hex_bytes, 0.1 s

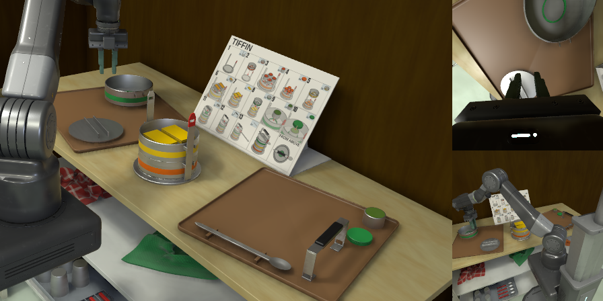R -296 638 1715, 0 100 -1, 97 0 26, 25. Base. Camera 1552, 5 46 89, 100 -10 0

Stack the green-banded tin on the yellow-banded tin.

90C83F84A803800740C4F800800800
